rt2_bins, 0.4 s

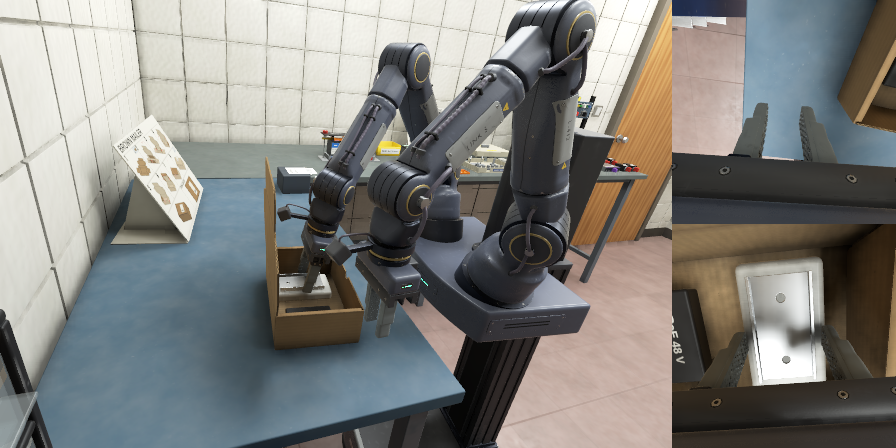R 461 22 42, 20 0 -98, 1 -100 0, 68. L 392 291 134, -1 0 -100, 15 -99 0, 29. Base. Camera 598 723 516, -24 -87 -42, -97 22 10

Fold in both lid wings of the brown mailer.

0 128 126 181 129 127 132 111 163 130 146 109 100 50 187 128 128 128
